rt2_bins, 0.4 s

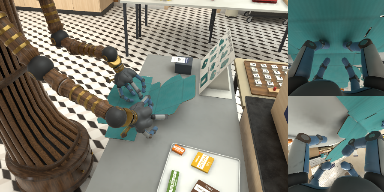R 828 -170 84, 40 72 -56, -18 66 73, 67, tips 0 -52 178, 34 0 132, 0 34 132, -34 0 132. L 682 47 35, 49 1 -87, -62 71 -34, 69, tips 0 43 177, 41 0 179, 0 -45 179, -45 0 179. Base. Camera 967 -992 841, -18 78 -60, 97 23 0

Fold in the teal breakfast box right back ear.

0 114 92 112 114 152 131 169 128 128 128 128 128 128 128 128 128 128 128 128 128 128 128 128 128 128 163 128 122 127 128 126 125 128 128 128 128 128 128 128 128 128
